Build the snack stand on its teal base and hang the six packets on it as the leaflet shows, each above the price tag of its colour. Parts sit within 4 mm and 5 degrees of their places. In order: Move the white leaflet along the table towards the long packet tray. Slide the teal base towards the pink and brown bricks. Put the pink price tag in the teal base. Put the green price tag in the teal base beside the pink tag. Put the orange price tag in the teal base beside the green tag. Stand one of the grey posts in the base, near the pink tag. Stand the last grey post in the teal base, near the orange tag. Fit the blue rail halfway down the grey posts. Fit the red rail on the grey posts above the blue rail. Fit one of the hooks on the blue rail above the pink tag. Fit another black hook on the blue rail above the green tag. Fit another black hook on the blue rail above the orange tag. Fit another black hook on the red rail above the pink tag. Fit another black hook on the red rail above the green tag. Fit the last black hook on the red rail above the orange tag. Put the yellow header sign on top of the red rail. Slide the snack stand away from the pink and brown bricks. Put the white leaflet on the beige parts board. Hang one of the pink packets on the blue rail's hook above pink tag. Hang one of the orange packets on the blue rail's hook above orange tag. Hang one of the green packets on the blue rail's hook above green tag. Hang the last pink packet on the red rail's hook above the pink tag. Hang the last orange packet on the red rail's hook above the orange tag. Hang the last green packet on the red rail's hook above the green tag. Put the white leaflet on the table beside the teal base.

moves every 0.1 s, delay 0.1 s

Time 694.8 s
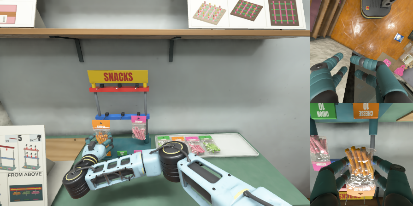C524 R442598366495507600400500495044t518470632i519530632m481530631r481470631e520580319 L362585201506600493556490417018t519485616i519451631m481457631r481493618e403556148 E466524

hold
R500501504498500500500
R499502509495500500500
R498503512493500500500
R498504513493500500500
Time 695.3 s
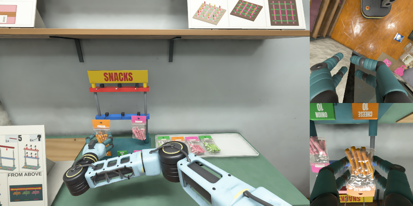C524 R441599368495510599400500495044t518470632i519530632m481530631r481470631e519580319 L362585201506600493556490417018t519485616i519451631m481457631r481493618e403556148 E466524

R498504512493500500500
R499503511494500499500
R499502509495500499500
R499501506
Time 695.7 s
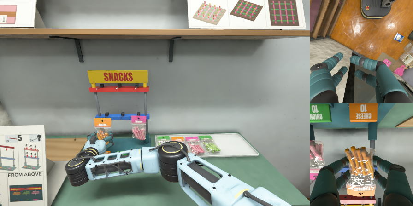C524 R440601373495518598400500495044t518470632i519530632m481530631r481470631e519580319 L362585201506600493556490417018t519485616i519451631m481457631r481493618e403556148 E466524

R499502505498500500500
R499502505
R498504508
R497505510
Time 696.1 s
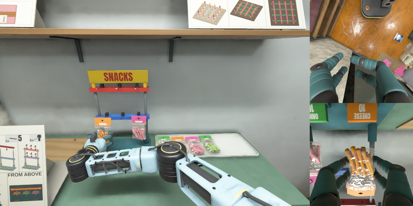C524 R439602375496521598400500495044t518470632i519530632m481530631r481470631e518580318 L362585201506600493556490417018t519485616i519451631m481457631r481493618e403556148 E466524

R498506511501500501500
R500506512502499501500
R501505513503499500500
R502504514503500500500
